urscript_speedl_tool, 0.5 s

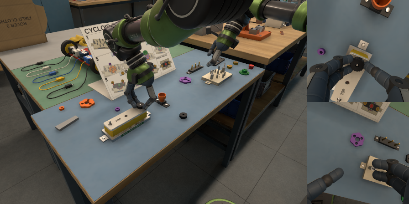R 234 318 768, -29 88 36, 36 -25 90, 49, tips 0 -34 131, 12 33 132, -12 33 132. L -46 386 552, -5 100 3, 89 6 -46, 19, tips 0 19 145, 12 -17 146, -12 -16 147. Base. Camera 449, 0 56 83, 100 0 0

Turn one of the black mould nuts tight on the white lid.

speedl(in_tool([0.000, 0.000, 0.000, 0.00, 0.00, 0.00]), a=5) # right
rq_move(155) # right
set_thumb([0.000, 0.000, 0.000]) # right
set_index([0.000, 0.000, 0.000]) # right
set_middle([0.000, 0.000, 0.000]) # right
speedl(in_tool([-0.004, -0.002, 0.000, -0.01, 0.09, 2.13]), a=5) # left
rq_move(248) # left
set_thumb([0.000, -0.005, -0.002]) # left
set_index([0.000, 0.004, -0.001]) # left
set_middle([0.000, 0.002, -0.002]) # left
set_base([0.000, 0.000, 0.000])
